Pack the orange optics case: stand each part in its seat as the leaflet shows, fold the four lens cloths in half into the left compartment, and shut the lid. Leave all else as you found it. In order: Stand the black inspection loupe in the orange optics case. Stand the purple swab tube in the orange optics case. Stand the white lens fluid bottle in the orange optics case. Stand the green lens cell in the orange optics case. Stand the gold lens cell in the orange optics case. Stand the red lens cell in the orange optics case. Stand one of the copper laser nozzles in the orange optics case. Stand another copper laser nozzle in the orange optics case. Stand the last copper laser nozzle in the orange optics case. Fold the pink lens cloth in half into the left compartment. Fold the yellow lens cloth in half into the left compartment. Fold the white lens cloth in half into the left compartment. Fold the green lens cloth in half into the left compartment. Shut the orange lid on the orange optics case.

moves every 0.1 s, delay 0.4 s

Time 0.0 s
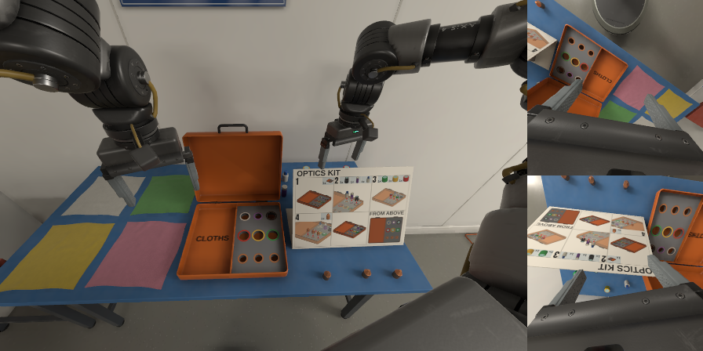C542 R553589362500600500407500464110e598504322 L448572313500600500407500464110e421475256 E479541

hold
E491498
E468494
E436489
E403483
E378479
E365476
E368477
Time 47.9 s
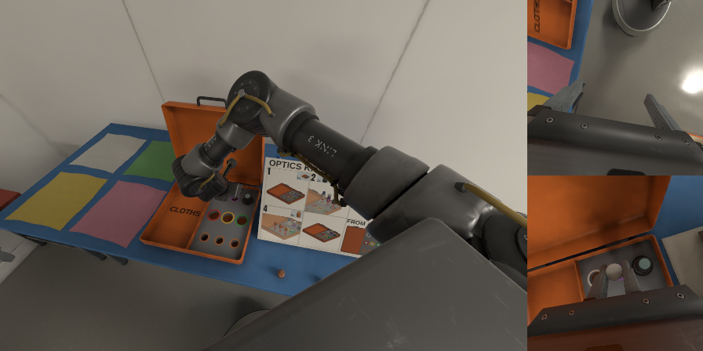C549 R469650361516582556596500472024e496548333 L388585258500600500493500400110e357499206 E474549

R500500500
R500502500
R500504500
R500505500
R499505500
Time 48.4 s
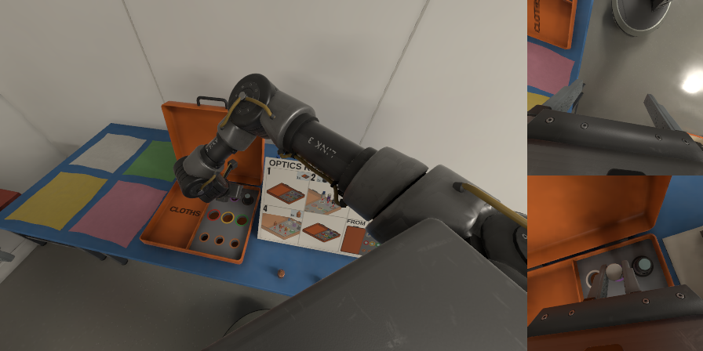C549 R469651361516582556596500473024e496549334 L388585258500600500493500400110e357499206 E474549

R500505500
R500505500
R500506500
R500506499e502510501
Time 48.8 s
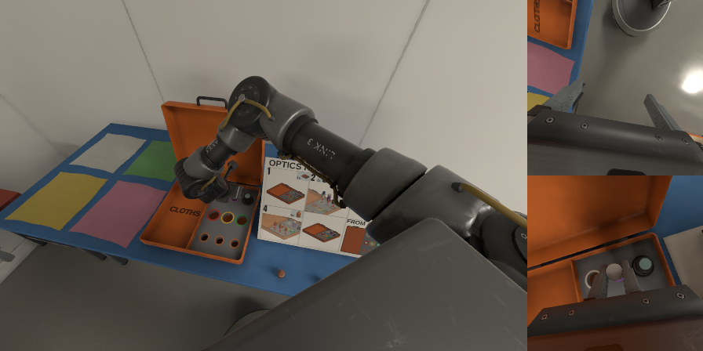C549 R469653361516582556596500473024e496550334 L388585258500600500493500400110e357499206 E474549

R500505499e502511501
R500505500e502509501
Re502506501
hold
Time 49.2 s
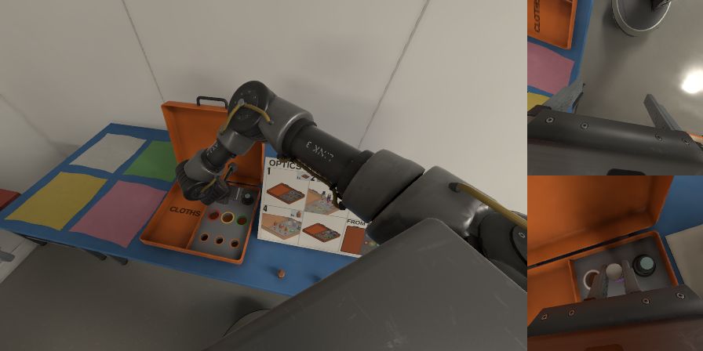C549 R469655361516582556596500473024e496552333 L388585258500600500493500400110e357499206 E474549

hold
hold
R501500500500501500512
hold
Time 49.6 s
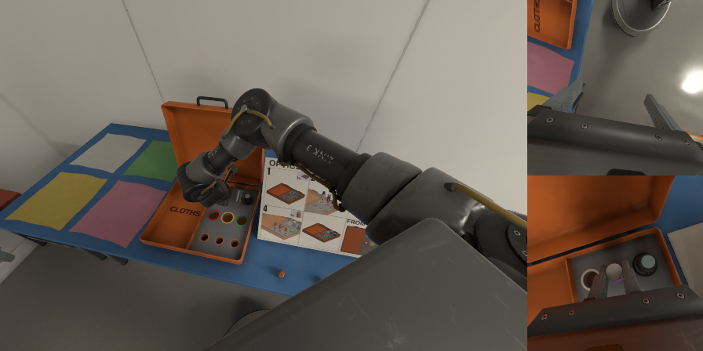C549 R469657361516582556596500473024e497556334 L388585258500600500493500400110e357499206 E474549

R500500500500500500500
hold
hold
hold
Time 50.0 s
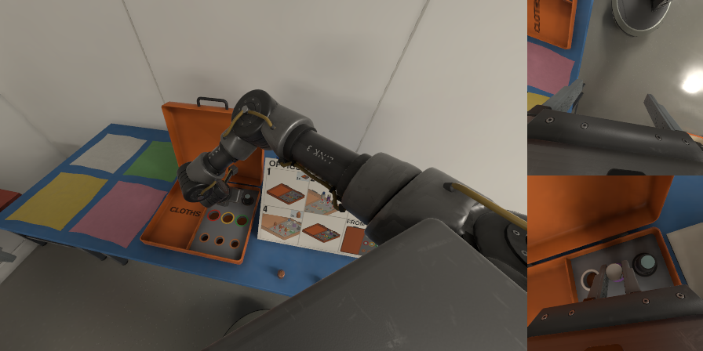C549 R469658361516582556596500472025e497557334 L388585258500600500493500400110e357499206 E474549

R499494497
R498487493
R497477489
R498470486500499500500
R501462488500497500500e500463499
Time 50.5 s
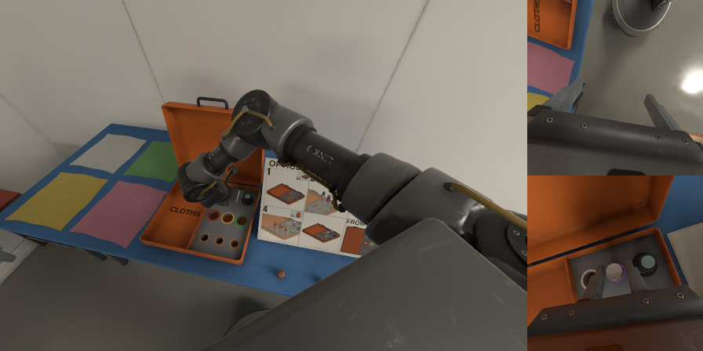C549 R469657361516582556596500472036e497557334 L388585258500600500493500400110e357499206 E474549

R506457492500495500500e502453498
R510453496501493499500e508450499
R512453499501493499500e512447497
R514454500500493500500e517448497
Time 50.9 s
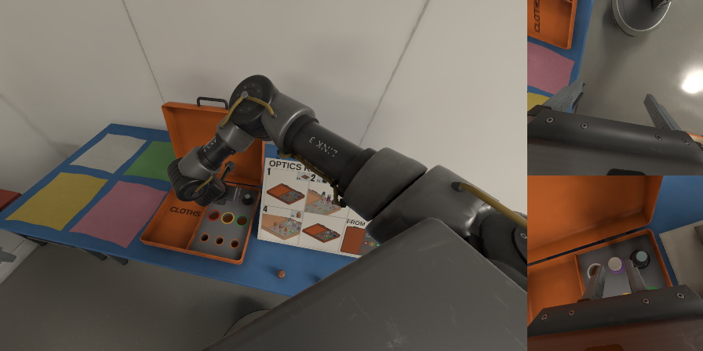C549 R468647356515582556596501473036e496550334 L388585258500600500493500400110e357499206 E474549

R516453501500493500500
R518455501500494500500
R521456503500495499503
R522458503500495499500
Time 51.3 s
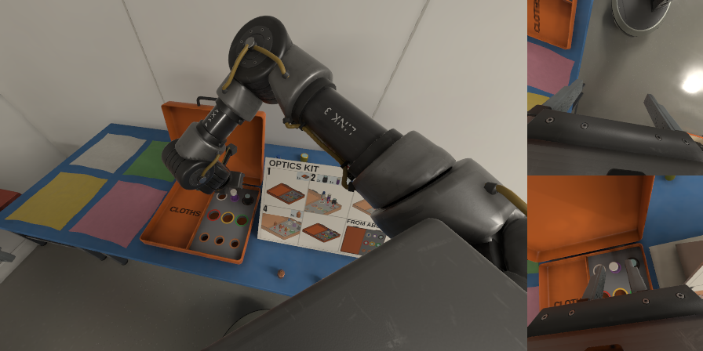C549 R472627354509581558599501483036e499529333 L388585258500600500493500400110e357499206 E474549

R525459504500495500505
R529464508500495500500e546468500
R533470513499494500500
R537479518499493499500
